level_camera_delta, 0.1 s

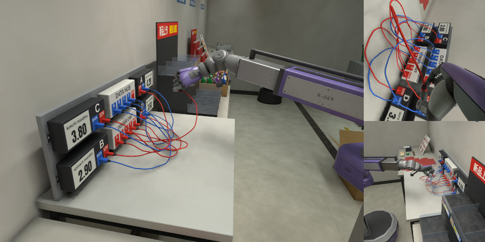R -17 294 1048, -57 61 54, -68 1 -73, 0, tips 18 36 104, 20 59 104, 7 33 70, -8 29 65, -17 31 57. Base. Camera 1354, 1 39 92, 100 -2 0

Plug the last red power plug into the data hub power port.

R459500477498479500500t500505497i501494497m500500500r500501499l501500501 B500500500
